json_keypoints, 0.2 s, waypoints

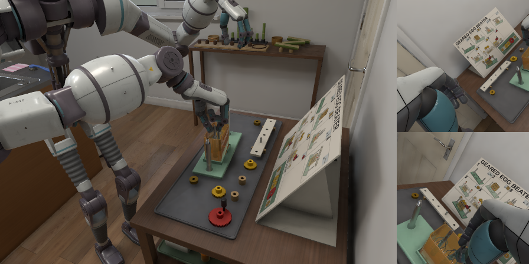R 615 160 142, 3 5 -100, 76 65 5, 0, tips 21 45 153, 24 71 155, 9 54 84. L 419 529 289, 0 0 -100, -100 0 0, 52, tips 21 -22 153, 33 -94 154, 9 -94 154. Base. Camera 1102 -402 605, -59 60 -54, 74 67 -6
{"right": {"points": [611.8, 154.5, 262.2, 607.9, 153.6, 141.8, 623.0, 166.7, 142.9], "thumb": [21.4, 44.6, 153.0], "index": [24.4, 70.7, 154.8], "middle": [8.6, 54.1, 83.5]}, "left": {"points": [419.5, 529.4, 409.3, 383.7, 529.4, 289.3, 455.2, 529.4, 289.3], "thumb": [21.4, -21.9, 153.1], "index": [33.5, -93.8, 154.3], "middle": [8.7, -93.9, 154.3]}, "base": [0.0, 0.0, 0.000]}

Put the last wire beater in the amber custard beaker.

{"right": {"points": [609.9, 155.0, 279.0, 606.6, 152.5, 158.5, 624.3, 167.7, 160.0], "thumb": [21.3, 39.0, 153.0], "index": [23.5, 75.9, 154.6], "middle": [8.6, 54.1, 85.0]}, "left": {"points": [419.3, 529.5, 408.5, 383.4, 529.6, 288.4, 455.2, 529.5, 288.5], "thumb": [21.6, -21.4, 153.2], "index": [33.4, -93.6, 154.8], "middle": [8.7, -93.7, 154.5]}, "base": [-0.1, -0.3, 0.000]}
